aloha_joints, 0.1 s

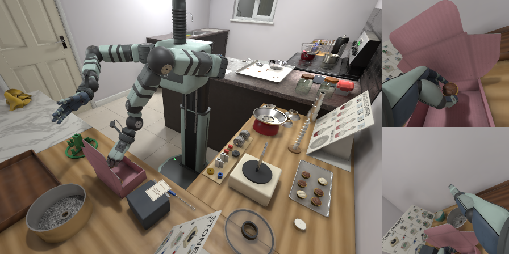R joints 90 60 74 115 -8 15 -4, 563 -87 317, 22 97 -10, 97 -23 -11, 24, tips 47 87 62, 22 119 83, 4 128 86, -15 121 82. L joints 110 -11 31 94 39 31 52, 571 11 90, 28 -35 -89, -87 -48 -9, 18, tips 12 -17 105, 13 -60 106, 5 -36 58, -8 -35 51. Torso joints 778. Base. Camera 810 564 651, -68 -44 -58, -55 83 2
[1.924, -0.198, 0.535, 1.639, 0.677, 0.543, 0.908, 0.23, 0.012, -0.017, 0.105, 0.013, -0.060, 0.106, 0.005, -0.036, 0.058, -0.008, -0.035, 0.051, 1.578, 1.046, 1.283, 2.009, -0.137, 0.260, -0.062, 0.30, 0.047, 0.087, 0.062, 0.022, 0.119, 0.083, 0.004, 0.128, 0.086, -0.015, 0.121, 0.082, 0.778, 0.000, 0.000, 0.000]

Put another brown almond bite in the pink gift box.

[1.839, -0.198, 0.517, 1.573, 0.658, 0.571, 0.872, 0.04, 0.012, -0.022, 0.104, 0.013, -0.054, 0.105, 0.005, -0.036, 0.058, -0.008, -0.035, 0.051, 1.578, 1.045, 1.283, 2.008, -0.137, 0.260, -0.062, 0.30, 0.047, 0.087, 0.062, 0.022, 0.121, 0.081, 0.004, 0.129, 0.085, -0.015, 0.121, 0.081, 0.778, 0.000, 0.000, 0.000]
